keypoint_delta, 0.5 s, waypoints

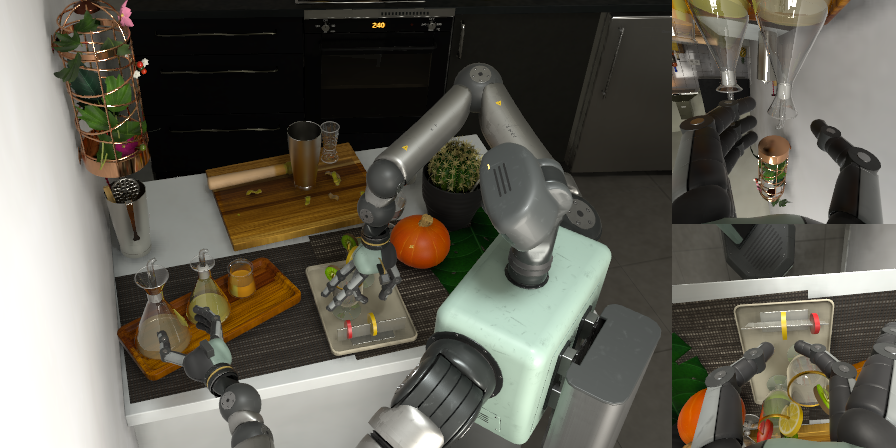R 101 1272 1210, 2 100 -9, -96 0 -26, 23, tips 0 -21 145, 23 103 129, 0 20 147, -23 102 129. L -289 1232 1076, -57 5 82, -82 0 -57, 63, tips 0 41 145, 23 -40 146, 0 -39 146, -23 -39 146. Base. Camera 1403, 1 66 75, 100 -2 0

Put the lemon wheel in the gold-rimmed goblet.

R502525498500500498500500500t500500500i500500500m500499500r500499501 L500500500495501497503501502t500500500i500500500m500500500r500500500 B500500500
